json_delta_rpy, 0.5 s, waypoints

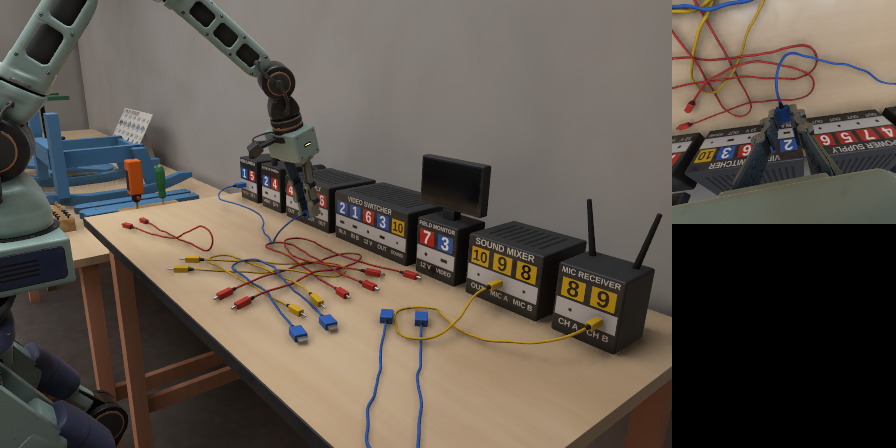R 578 -108 99, 28 4 -96, -14 99 0, 20. Base. Camera -68 -1044 415, 58 76 -30, 79 -61 0

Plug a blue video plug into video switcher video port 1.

{"arm": {"position": {"x": 48.0, "y": -46.7, "z": -32.6}, "rotation": {"roll": -0.3, "pitch": -0.4, "yaw": -8.2}, "grip": 0.00}, "base": {"forward": 0.1, "left": 0.0, "turn_left": 0.0}}
